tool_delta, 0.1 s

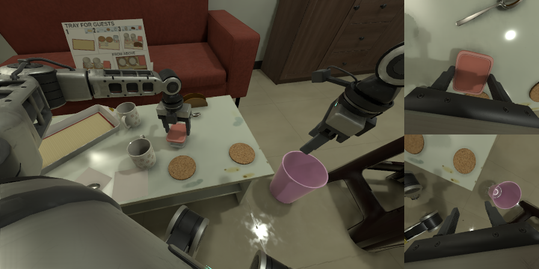R 274 300 250, -13 99 11, 66 0 75, 60. L -96 447 424, 1 100 0, 99 -1 -17, 74. Base. Head 28 48. Camera 499, 0 74 67, 100 0 0

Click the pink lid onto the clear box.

R500500500500500500500 L499499501500500500513 B500500500 E499500
